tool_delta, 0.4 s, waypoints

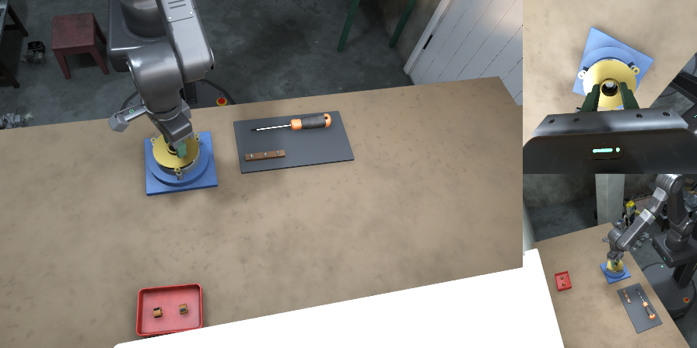R -151 668 425, 0 100 0, -64 0 77, 37. Base. Camera 750, 5 88 47, 100 -6 0

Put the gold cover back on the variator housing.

R500500511500500499494 B500500500
